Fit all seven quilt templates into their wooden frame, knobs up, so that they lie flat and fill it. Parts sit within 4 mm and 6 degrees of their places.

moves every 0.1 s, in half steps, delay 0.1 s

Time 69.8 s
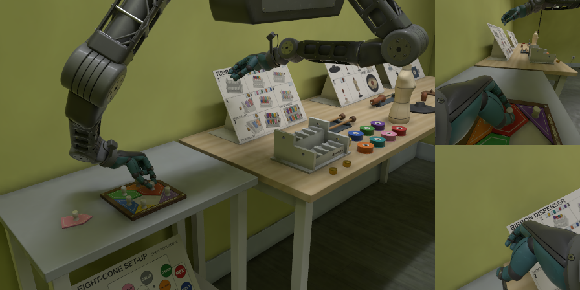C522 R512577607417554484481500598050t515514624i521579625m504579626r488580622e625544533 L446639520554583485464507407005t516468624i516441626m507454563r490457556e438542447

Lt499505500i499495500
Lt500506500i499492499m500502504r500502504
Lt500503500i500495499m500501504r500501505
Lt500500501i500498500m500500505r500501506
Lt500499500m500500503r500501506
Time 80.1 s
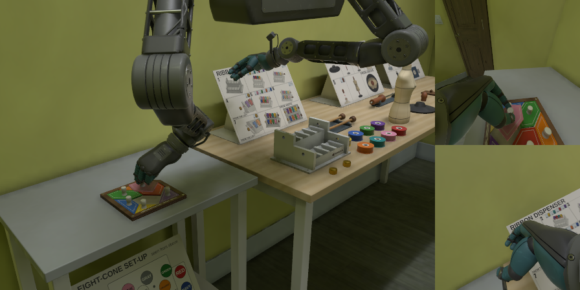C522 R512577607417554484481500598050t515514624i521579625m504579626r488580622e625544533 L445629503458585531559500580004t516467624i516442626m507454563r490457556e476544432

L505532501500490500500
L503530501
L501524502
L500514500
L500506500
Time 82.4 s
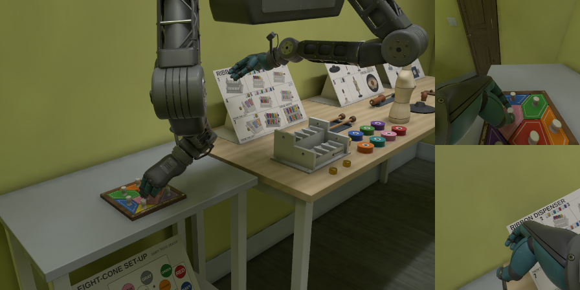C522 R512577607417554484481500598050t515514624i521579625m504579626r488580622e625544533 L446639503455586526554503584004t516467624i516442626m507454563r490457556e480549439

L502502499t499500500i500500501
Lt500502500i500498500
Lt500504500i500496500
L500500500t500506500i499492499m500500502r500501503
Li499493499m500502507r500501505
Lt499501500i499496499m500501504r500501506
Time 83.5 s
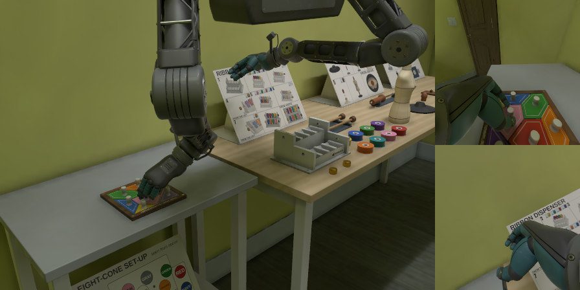C522 R512577607417554484481500598050t515514624i521579625m504579626r488580622e625544533 L446639503455586526554503584012t515472624i515434625m506456573r490459565e481549439

hold
L500496500t500503500i500498500m500500501
L500480500
L500460500t500502500
L502430496
L510408494e493466462
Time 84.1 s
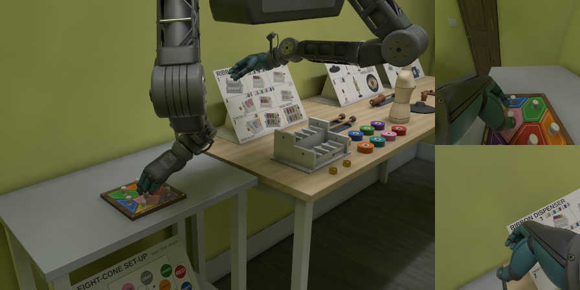C522 R512577607417554484481500598050t515514624i521579625m504579626r488580622e625544533 L447631503455586526554503584015t515475624i515432625m506456574r490459566e481547435

L523400484
L538408477
L548432471
L551460469
L538484474
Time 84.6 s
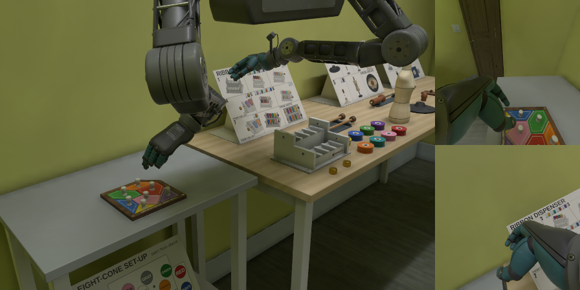C522 R512577607417554484481500598050t515514624i521579625m504579626r488580622e625544533 L456612497455586526554503584015t515475624i515432625m506456574r490459566e482537425

L527496483
L512500493
hold
L500500500
hold
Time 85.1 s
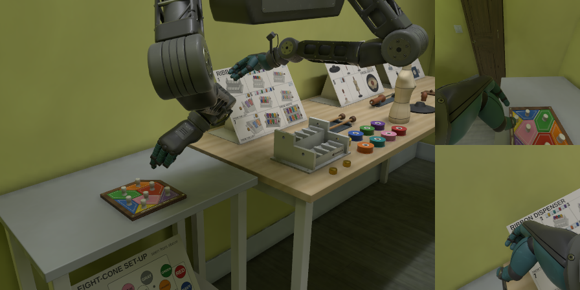C522 R512577607417554484481500598050t515514624i521579625m504579626r488580622e625544533 L459611495455586526554503584015t515475624i515432625m506456574r490459566e483535424

hold
hold
hold
hold
hold
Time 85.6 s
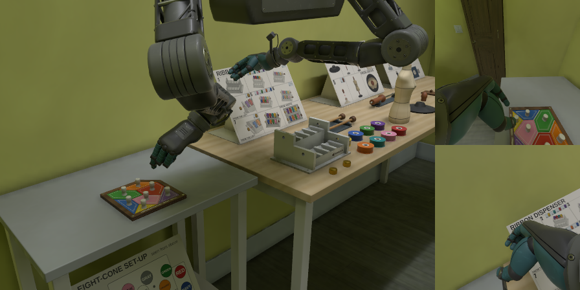C522 R512577607417554484481500598050t515514624i521579625m504579626r488580622e625544533 L459611495455586526554503584015t515475624i515432625m506456574r490459566e483535424

done
